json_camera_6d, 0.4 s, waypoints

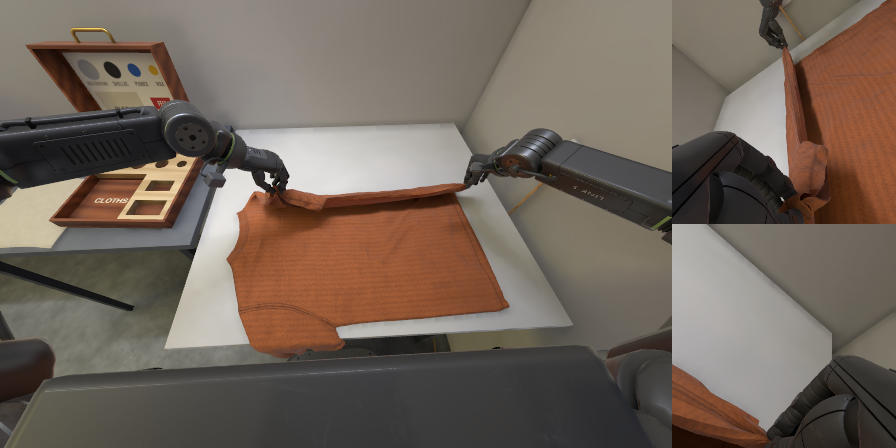R 367 -117 625, 0 55 83, 9 -83 55, 0, tips 11 30 106, 14 43 105, 4 44 106, -10 38 102, -23 40 92. L -139 -78 513, 0 55 83, -89 38 -25, 1, tips 13 -36 103, 18 -49 105, 4 -50 105, -10 -45 103, -23 -46 92. Base. Head -3 56. Camera 1323, 0 -56 -83
{"right": {"position": [0.367, -0.117, 0.625], "rotation": [-0.996, -0.074, 0.053, 0.091, -0.831, 0.548], "gripper": 0.000, "thumb": [0.011, 0.030, 0.106], "index": [0.014, 0.043, 0.105], "middle": [0.004, 0.044, 0.106], "ring": [-0.010, 0.038, 0.102], "little": [-0.023, 0.040, 0.092]}, "left": {"position": [-0.139, -0.078, 0.513], "rotation": [0.457, 0.741, -0.492, -0.890, 0.380, -0.254], "gripper": 0.001, "thumb": [0.013, -0.036, 0.103], "index": [0.018, -0.049, 0.105], "middle": [0.004, -0.050, 0.105], "ring": [-0.010, -0.045, 0.103], "little": [-0.023, -0.046, 0.092]}, "base": [0.000, 0.000, 0.000], "head": [-0.052, 0.979]}

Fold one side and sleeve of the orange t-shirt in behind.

{"right": {"position": [0.367, -0.099, 0.628], "rotation": [-0.998, -0.052, 0.038, 0.064, -0.832, 0.550], "gripper": 0.000, "thumb": [0.014, 0.054, 0.097], "index": [0.016, 0.031, 0.101], "middle": [0.003, 0.037, 0.104], "ring": [-0.010, 0.039, 0.102], "little": [-0.023, 0.040, 0.092]}, "left": {"position": [-0.138, -0.042, 0.525], "rotation": [0.456, 0.740, -0.495, -0.890, 0.379, -0.254], "gripper": 0.000, "thumb": [0.014, -0.046, 0.098], "index": [0.017, -0.041, 0.102], "middle": [0.004, -0.046, 0.103], "ring": [-0.010, -0.045, 0.102], "little": [-0.023, -0.046, 0.092]}, "base": [0.000, 0.000, 0.000], "head": [-0.052, 0.979]}
